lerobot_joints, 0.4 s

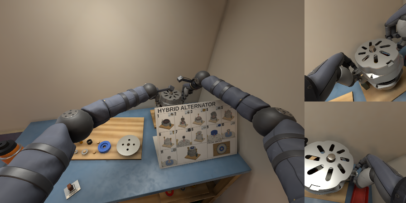R joints 80 34 -76 56 67 -56 32, 756 -276 158, 0 14 -99, 100 -10 -1, 5, tips 15 33 124, 16 61 124, 7 45 63, -10 43 56, -22 42 51. L joints 83 -3 -90 49 47 -48 68, 740 -107 158, 18 -22 -96, -98 5 -19, 6, tips 16 -33 124, 16 -62 125, 6 -45 63, -10 -43 56, -22 -42 51. Torso joints 751. Base. Camera 140 -10 616, 79 -8 -60, -10 -99 0
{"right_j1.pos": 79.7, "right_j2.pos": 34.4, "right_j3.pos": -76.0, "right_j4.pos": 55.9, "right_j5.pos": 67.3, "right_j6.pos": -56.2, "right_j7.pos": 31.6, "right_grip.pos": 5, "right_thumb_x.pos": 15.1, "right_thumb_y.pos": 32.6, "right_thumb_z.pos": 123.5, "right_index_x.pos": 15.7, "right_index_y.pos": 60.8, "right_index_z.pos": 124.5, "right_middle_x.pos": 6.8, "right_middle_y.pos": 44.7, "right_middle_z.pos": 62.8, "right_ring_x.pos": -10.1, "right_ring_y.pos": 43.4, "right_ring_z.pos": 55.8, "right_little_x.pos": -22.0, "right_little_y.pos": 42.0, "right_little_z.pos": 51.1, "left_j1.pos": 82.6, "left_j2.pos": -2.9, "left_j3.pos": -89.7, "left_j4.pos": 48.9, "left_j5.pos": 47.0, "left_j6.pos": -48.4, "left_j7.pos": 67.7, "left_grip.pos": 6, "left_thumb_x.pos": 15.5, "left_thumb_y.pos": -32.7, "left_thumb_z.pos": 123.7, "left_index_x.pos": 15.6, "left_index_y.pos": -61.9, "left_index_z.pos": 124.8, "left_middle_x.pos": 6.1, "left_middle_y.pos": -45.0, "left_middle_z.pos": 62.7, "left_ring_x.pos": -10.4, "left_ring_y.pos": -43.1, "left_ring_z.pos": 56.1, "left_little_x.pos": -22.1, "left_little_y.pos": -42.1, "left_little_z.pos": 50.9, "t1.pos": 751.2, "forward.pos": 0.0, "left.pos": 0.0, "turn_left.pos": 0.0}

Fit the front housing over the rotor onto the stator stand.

{"right_j1.pos": 79.1, "right_j2.pos": 34.1, "right_j3.pos": -76.0, "right_j4.pos": 55.5, "right_j5.pos": 66.8, "right_j6.pos": -55.7, "right_j7.pos": 32.0, "right_grip.pos": 0, "right_thumb_x.pos": 24.3, "right_thumb_y.pos": 67.9, "right_thumb_z.pos": 105.5, "right_index_x.pos": 22.6, "right_index_y.pos": 28.6, "right_index_z.pos": 108.0, "right_middle_x.pos": 6.7, "right_middle_y.pos": 44.7, "right_middle_z.pos": 62.8, "right_ring_x.pos": -10.2, "right_ring_y.pos": 43.6, "right_ring_z.pos": 55.6, "right_little_x.pos": -21.6, "right_little_y.pos": 42.1, "right_little_z.pos": 51.3, "left_j1.pos": 81.9, "left_j2.pos": -2.5, "left_j3.pos": -89.9, "left_j4.pos": 49.3, "left_j5.pos": 46.2, "left_j6.pos": -47.8, "left_j7.pos": 68.1, "left_grip.pos": 0, "left_thumb_x.pos": 16.6, "left_thumb_y.pos": -66.2, "left_thumb_z.pos": 107.5, "left_index_x.pos": 22.7, "left_index_y.pos": -25.7, "left_index_z.pos": 105.0, "left_middle_x.pos": 6.5, "left_middle_y.pos": -44.6, "left_middle_z.pos": 63.0, "left_ring_x.pos": -9.7, "left_ring_y.pos": -42.6, "left_ring_z.pos": 56.0, "left_little_x.pos": -21.7, "left_little_y.pos": -42.2, "left_little_z.pos": 50.9, "t1.pos": 751.6, "forward.pos": -0.1, "left.pos": 0.0, "turn_left.pos": 0.0}
